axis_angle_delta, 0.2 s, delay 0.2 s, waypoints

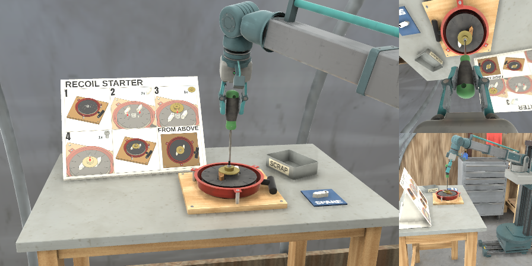R 853 470 1097, 31 -2 -95, 10 100 1, 32. Camera -147 705 1341, 95 -14 -29, -15 -99 1

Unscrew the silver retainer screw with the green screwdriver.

position: 0.2 -0.4 -0.4; rotation: -0.01 0.00 1.00 40.5; gripper: 2.3
